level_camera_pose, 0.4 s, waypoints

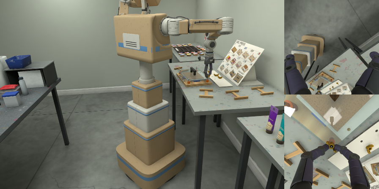R 468 519 1487, 0 100 -1, 69 0 72, 10, tips 0 -14 145, 0 13 146. L 28 282 2117, 0 100 0, 64 0 77, 126, tips 0 101 127, 0 -103 129. Base. Camera 1412, -2 40 92, 100 6 0
R617630622500600499569500572010t500500500i500500500 L507570779500600500564500577126t500500500i500500500 B500500500

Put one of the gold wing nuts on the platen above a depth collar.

R617629622500600499567500574020t500496500i500505500 Lt500501499
